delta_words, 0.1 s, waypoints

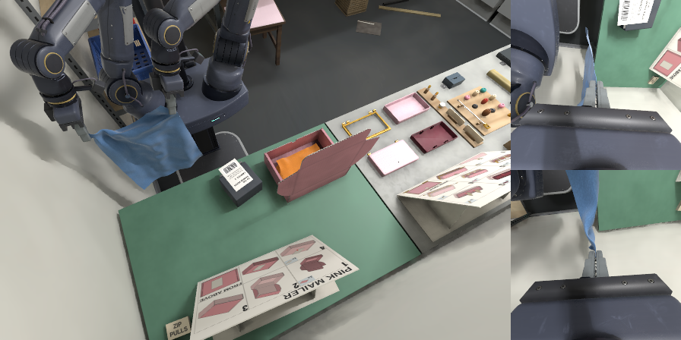R -487 584 408, -11 98 -19, 43 -13 -89, 2. L -264 594 505, -18 95 -25, 48 -14 -86, 2. Base. Camera 1754, -3 89 45, 100 3 0

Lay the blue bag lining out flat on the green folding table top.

R left 2 down 66 open 1 L down 59 away 2 tipaway 0 open 4 B500500500
